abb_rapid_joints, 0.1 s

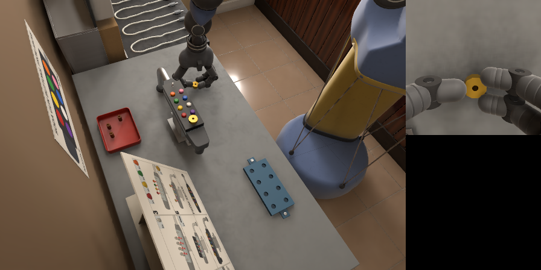R joints 11 123 -44 122 -48 12 -14, 382 -730 21, 0 0 -100, -56 83 0, 12, tips 0 -19 157, 15 16 160, -15 16 160. Torso joints 580. Base. Camera 992 -527 769, -49 -12 -86, -34 94 6
MoveAbsJ [11.3,122.9,-44.1,121.8,-48.3,12.5,-13.7], vmax, fine, tool0;
g_MoveTo 12.3;
Set_thumb [0.0,-18.7,157.4];
Set_index [15.2,16.2,159.8];
Set_middle [-15.2,16.1,160.0];
Set_torso [580.4];
Set_base [0.0,0.0,0.0];

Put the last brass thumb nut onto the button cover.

MoveAbsJ [11.1,124.6,-43.3,122.2,-48.0,14.1,-21.7], vmax, fine, tool0;
g_MoveTo 0.0;
Set_thumb [0.0,-12.0,154.5];
Set_index [15.2,10.0,156.8];
Set_middle [-15.2,9.2,157.0];
